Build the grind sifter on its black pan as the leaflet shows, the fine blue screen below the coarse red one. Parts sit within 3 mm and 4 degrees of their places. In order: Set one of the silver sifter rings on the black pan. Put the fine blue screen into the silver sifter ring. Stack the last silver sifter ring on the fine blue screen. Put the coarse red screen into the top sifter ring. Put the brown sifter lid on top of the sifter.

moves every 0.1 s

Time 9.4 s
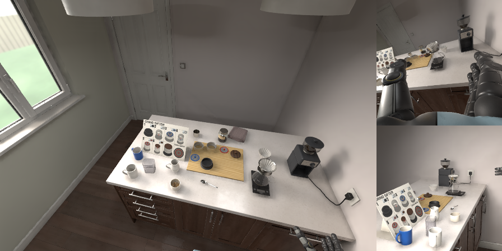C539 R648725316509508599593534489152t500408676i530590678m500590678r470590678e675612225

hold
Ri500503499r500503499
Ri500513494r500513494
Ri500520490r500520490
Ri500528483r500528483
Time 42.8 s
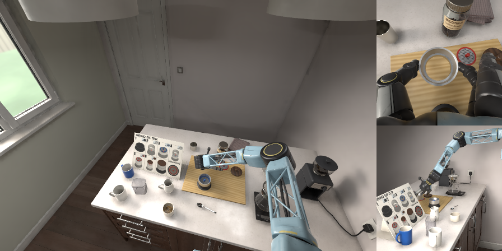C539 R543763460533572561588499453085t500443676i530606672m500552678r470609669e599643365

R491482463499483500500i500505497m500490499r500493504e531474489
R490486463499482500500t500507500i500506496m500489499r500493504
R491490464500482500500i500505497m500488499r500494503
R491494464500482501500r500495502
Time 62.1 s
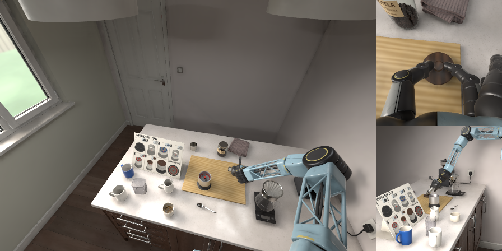C539 R597773446517573567598497478019t500477675i530618663m500519677r470618662e631631348

R487469493500499500500t500508498i500492506m500488496r500492506
R476464488500497500500t500506498i500492505m500490497r500492505
R466464483500496500500t500507498i500492505m500488496r500492505
R460469480500495500500t500508497i500492505r500492505e494473501
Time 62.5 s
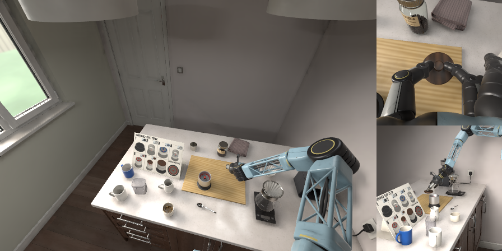C539 R588760441515572567598497481020t500476675i530608670m500519678r470608669e630618348

R456475479500494500500i500492505m500486495r500492505e492481503
R455479478500493500500t500509497i500492504r500492504e489483505
R453483477500493500500i500495502r500492504e487487507
R452485477500493500500t500508497i500497501r500493503e487490507
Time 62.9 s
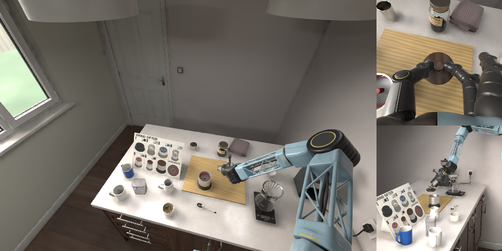C539 R569751432509572569599497491019t500477675i530598675m500519678r470599674e626611349

R452487476499493500500i500496502m500487495e486493508
R452490476499493500500
R453493477500494500500i500497501
R456496478500494500500t500505498m500491497
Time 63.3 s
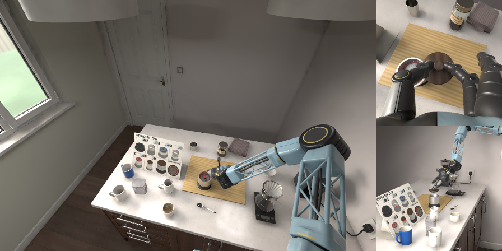C539 R548746423503572569600496500019t500476675i530595676m500519678r470595676e619609354

R467498483500496500500t500503499i500502499m500495498r500502500
R478500489500498500500i500505498r500505498
R489502494i500506497m500494498r500506498
R495502498t500504499m500493498
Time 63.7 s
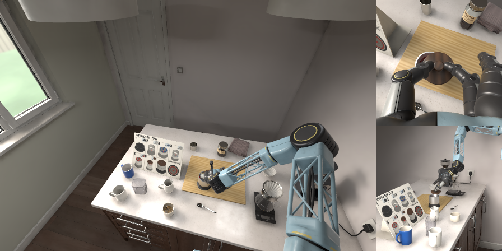C539 R538746418500572569600496504021t500476675i530597675m500520678r470598675e614610357

R499501499i500502499r500501499
Rt500505499i500499500r500498500
Rr500498501
hold
hold
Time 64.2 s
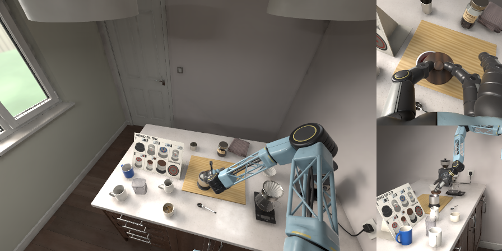C539 R537746417500572569600496504020t500476676i530598674m500520678r470599674e613611357

R493500503t500504499i500501500r500501500
R487502507i500503499m500494498r500502499
R484504508t500503499i500503499r500503498
R485505507i500503499r500503498
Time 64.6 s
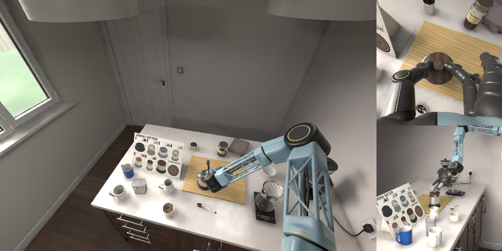C539 R532748420500573569600496504021t500476676i530601673m500520678r470601673e610612359

R491505504i500503499r500503498
R497506501i500503499r500503498
R500506500
R500506500
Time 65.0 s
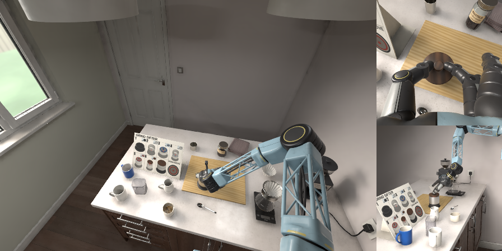C539 R531750421500572569600496504021t500476676i530605672m500520678r470604671e607615361

R500506500i500502498m500495498r500501499
R500506500
R501504499
Ri500499500m500494498
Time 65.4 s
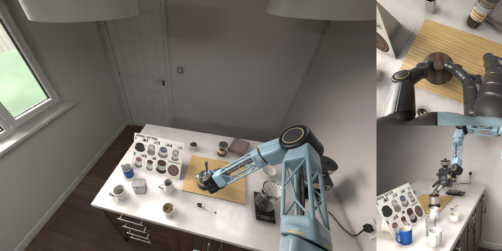C539 R531752421500572569600496504021t500476676i530606670m500520678r470605671e607617361

Rt500504499i500498501m500493498r500500501
Rt500505498i500495503m500491497r500496502
Rt500504499m500493498r500496502
R500500500t500501499i500499500m500498499r500499500
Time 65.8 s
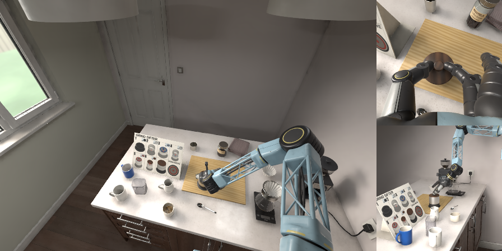C539 R531752420500572569600496504021t500476676i530602673m500520678r470601673e608617361

R500499500t500499500i500503498m500501500r500503498
hold
Rt500499500m500501500
Rt500498500m500501500
R500498500t500496500m500503500
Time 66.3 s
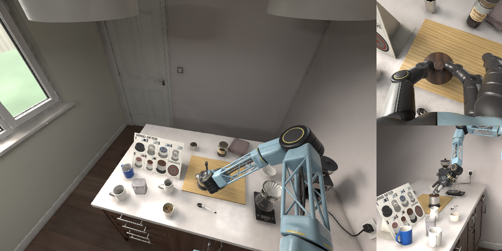C539 R531752421500572569600496504024t500474676i530605671m500522678r470605671e607617361

R500491499t500493500i500507496m500507500r500507496e505495497
R500480497t500491500i500512493m500510500r500513492e506485495
R501467491500500501500t500489500i500515490m500512500r500515490e506471492
R500457485t500488500i500512491m500512500r500512491e506461489
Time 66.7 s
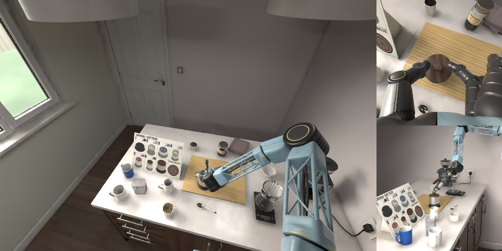C539 R531744419500572569600497504042t500466676i530616664m500531678r470616664e609610359

R501457476500500502500t500487500i500507494m500512500r500508494
R502461472500500502500t500487500i500504496m500512500r500505496
R503472475t500487500m500512500
R502483483500500501500t500488500i500502498m500512500
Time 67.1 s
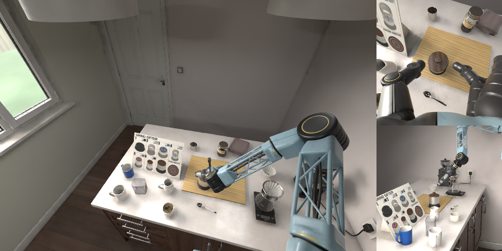C539 R531729410498572569600499504067t500454676i530623658m500543678r470624658e613596353

R500492490t500488500m500512500
R500497496t500488500m500512500
R500499498t500492500
hold
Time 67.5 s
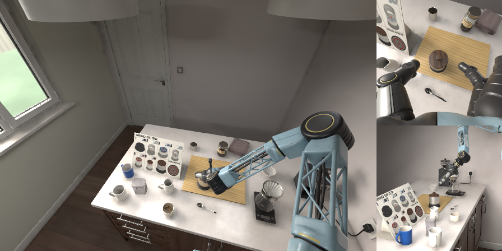C539 R531726406497572569600500504094t500440676i530624657m500558678r470624657e614594352

R500500500
hold
hold
hold
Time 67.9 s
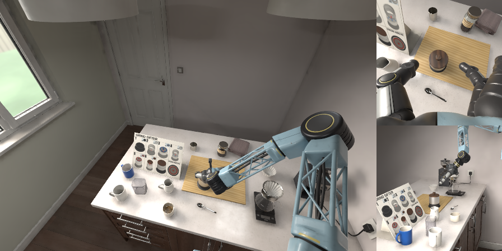C539 R531726406497572569600500504099t500438676i530624657m500560678r470624657e614594352

hold
hold
hold
hold
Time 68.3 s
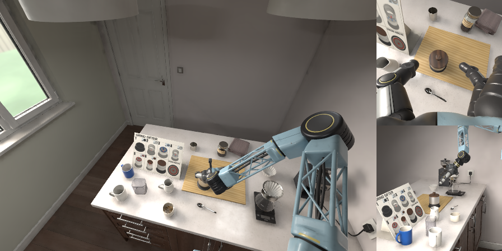C539 R531726406497572569600500504099t500438676i530624657m500560678r470624657e614594352

done
